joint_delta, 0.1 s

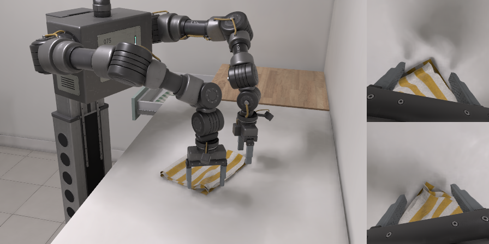R joints 99 7 -125 76 -59 17 26, 596 -124 875, 0 0 -100, -71 -70 0, 92. L joints 100 6 -126 75 -58 18 26, 597 118 875, 0 0 -100, 70 -71 0, 92. Torso joints 734. Base. Camera 1222 -1091 1596, -54 73 -41, 80 60 1

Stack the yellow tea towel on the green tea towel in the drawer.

R494499499498503496500500 L494498499496502497499500 B500500500
